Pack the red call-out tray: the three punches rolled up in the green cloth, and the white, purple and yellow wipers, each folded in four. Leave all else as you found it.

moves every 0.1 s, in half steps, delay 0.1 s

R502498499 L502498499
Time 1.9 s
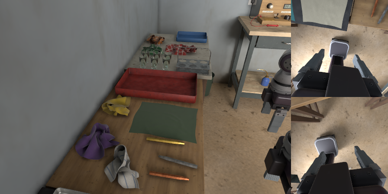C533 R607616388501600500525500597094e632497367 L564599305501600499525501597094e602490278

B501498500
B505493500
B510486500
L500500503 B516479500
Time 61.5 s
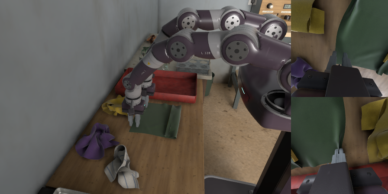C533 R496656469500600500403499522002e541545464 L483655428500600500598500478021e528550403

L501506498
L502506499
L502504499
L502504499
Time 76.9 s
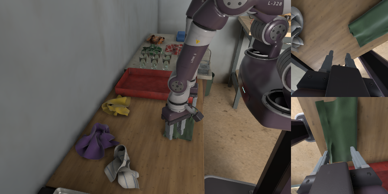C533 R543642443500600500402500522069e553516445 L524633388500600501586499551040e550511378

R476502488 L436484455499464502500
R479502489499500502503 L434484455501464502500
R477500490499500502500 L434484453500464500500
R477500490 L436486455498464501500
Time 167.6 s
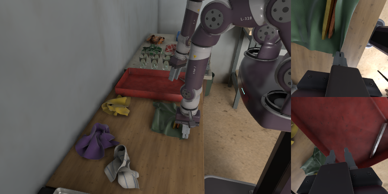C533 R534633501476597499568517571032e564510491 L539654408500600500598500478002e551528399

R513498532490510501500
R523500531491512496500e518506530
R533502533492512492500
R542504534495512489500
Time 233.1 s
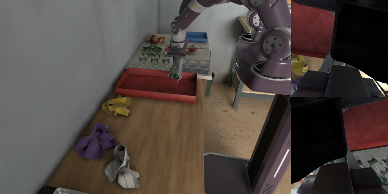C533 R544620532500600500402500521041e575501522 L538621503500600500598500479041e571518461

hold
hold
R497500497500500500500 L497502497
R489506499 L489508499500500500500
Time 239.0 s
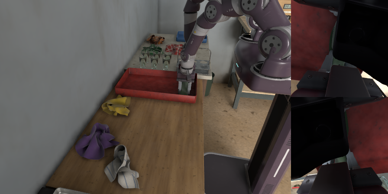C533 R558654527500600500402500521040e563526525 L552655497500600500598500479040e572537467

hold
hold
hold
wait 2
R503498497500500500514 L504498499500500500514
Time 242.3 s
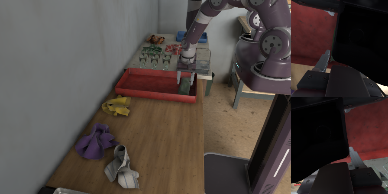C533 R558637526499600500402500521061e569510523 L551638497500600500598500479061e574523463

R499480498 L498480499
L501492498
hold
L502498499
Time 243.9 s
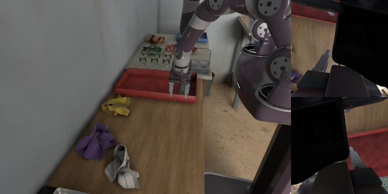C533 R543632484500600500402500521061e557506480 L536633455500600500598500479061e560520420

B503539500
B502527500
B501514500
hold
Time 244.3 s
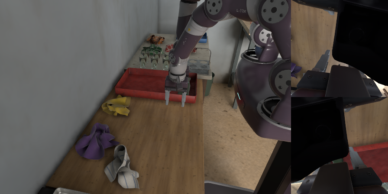C533 R536632466500600501402500521061e551506464 L530633437500600500598500479061e554520403

hold
hold
hold
hold
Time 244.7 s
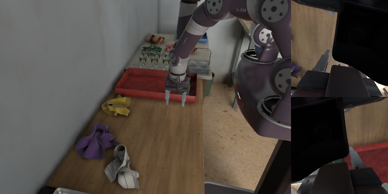C533 R537632468500600500402500521061e551506463 L530633438500600500598500478061e554520402

R498496492 L497496488500496500500
R493496489 L493496481500490500500
R485494483 L483494467500482500500
R479494475 L475492453500476500503
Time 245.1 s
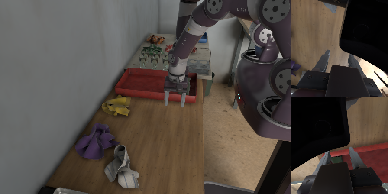C533 R535632466500600500402500521061e551506462 L529632435500600500599500484061e553519402

R473492468 L470488440500470500500
R470490465 L466488433500464500500
R468490465 L463488431500464500500
R468490465 L463488431500464500503
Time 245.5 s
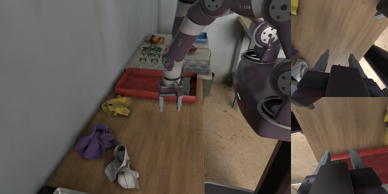C533 R529630460500600501402500521061e549506456 L522630422500600500600499507064e549516395

R466490466 L463488429498462501500
R467492463 L463486429498462501500
R467492463 L463488429498464501500
R467492461498502501500 L463490431498464501504
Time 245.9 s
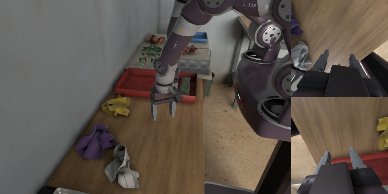C533 R523629453500600501402500521061e548506450 L514628410500600501595499531067e545512386

R465492455 L463494431498462501500
R464494450500502500505 L464498433500462500500
R460496442500504500500 L466502433500464500500
R457498439498506501503 L466506433498464501504
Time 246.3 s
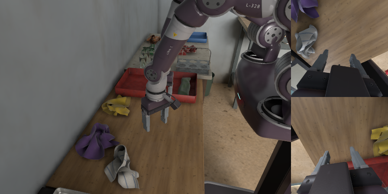C533 R514627442501600501403500523066e546508443 L505627394501600501581499559071e540511377

R458498437498506501500 L464508433499462502500
R458498435499506502504 L464508435499462502500
R458498435499506502500 L464508435498462501500
R460500434498504501503 L464510433498462501503
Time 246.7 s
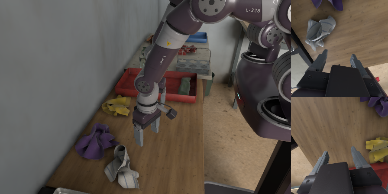C533 R504627428500600501404500528073e543512435 L498629379500600501561499579075e535513369

R458498435500504500500 L464510435498464501500
R458498437500506500503 L466508435498464501500
R462498444499506502500 L470506442498468501500
R471500454499504502500 L475506451498472501500
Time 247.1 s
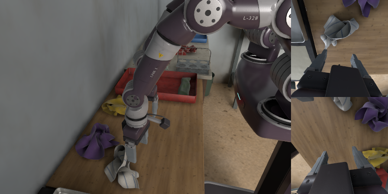C533 R494627415501600501405500532079e541519427 L490631365501600501538499593078e530516361

R481500466498502501500 L483504465499480502500
R488498478498502501500 L488502478499488502503
R494498491 L496498491500494500500
R500498500 L501498498500498500500
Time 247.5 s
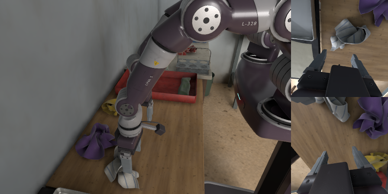C533 R490627408500600501406500533079e540524422 L486633358500600500526500597081e527518356

L502498501
hold
hold
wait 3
R503498503 L503498505
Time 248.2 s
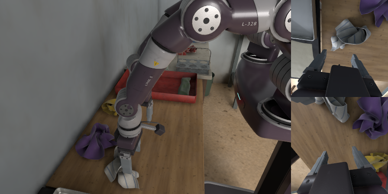C533 R490628408500600500406500533079e540524422 L486633358500600500525500597081e527518356

hold
R503498503
hold
hold
L504500499500504500496
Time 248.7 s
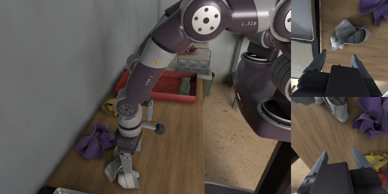C533 R490628408500600500406500533079e540524423 L486633359500600500525500597081e527518356

L505504497500508500489
L506508492500514500500
L509512487498520501490
L510516485498526501500
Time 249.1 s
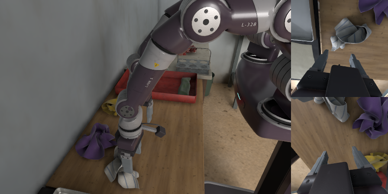C533 R490628408500600500406500533079e540524423 L487634358500600501531499595070e527519356

L512520482501530502490
L511520480501532502500
L513520480498532501491
L511520480498530501500
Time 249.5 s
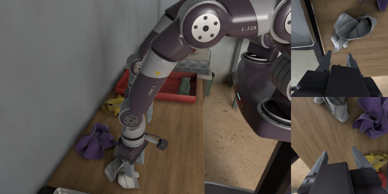C533 R490628408500600500406500533079e540524423 L489638354500600501551499586050e526522353

L512522482498528501493
L510524485498524501500
L510526489500520500497
L507526494500512500500
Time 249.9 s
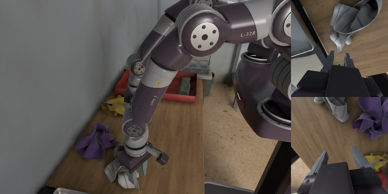C533 R490628408500600500406500533079e540524423 L491644350500600500568500573034e525525351

L503522497499506502500
L502516499
L502510501
L502504501500500500500
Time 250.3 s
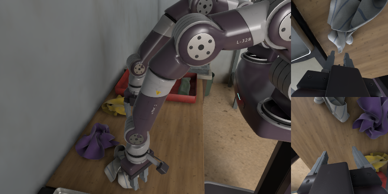C533 R490628408500600500406500533079e540524423 L491649349500600500572500569031e524529350

hold
hold
hold
L502504501
L501510502500500500497
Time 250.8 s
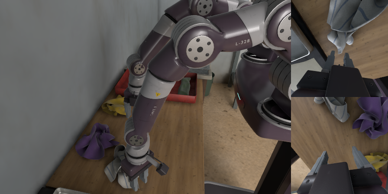C533 R490628408500600500406500533079e540524423 L491650349500600500572500569031e524530350

L501516502
L502520501
L501518502
L501514502
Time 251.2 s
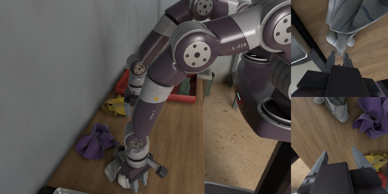C533 R490628408500600500406500533079e540524423 L491654349500600500572500569028e522533350

hold
L502500501
hold
hold
L502498501500502500486
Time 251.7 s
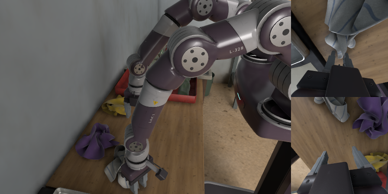C533 R490628408500600500406500533079e540524423 L491656349500600500572500569028e522535350

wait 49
L502498501500500500493
L502498501500500500493
L502496501500500500493
hold
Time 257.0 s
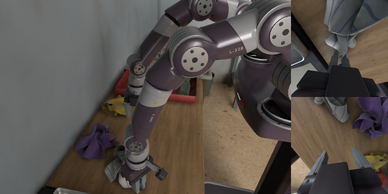C533 R490628408500600500406500533079e540524423 L491656349500600500573500568014e522535350

hold
hold
hold
hold
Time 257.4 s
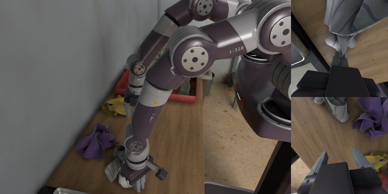C533 R490628408500600500406500533079e540524423 L491656349500600500573500568007e522535350

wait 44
R506498509498500501500 L502490501
R513496519496502501500 L503478503
R521494532495502503500 L506464507
R528492544493504504496 L508450508
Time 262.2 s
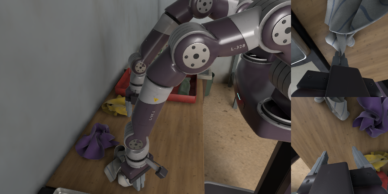C533 R492627411500600498406500534079e540522424 L491653349500600500573500568007e522533350

R536490557489506505500 L509436510
R540488564487506506495 L509428510500498500500
R540488566487506506500 L509426510
R542488565489506505497 L509426512500500500500
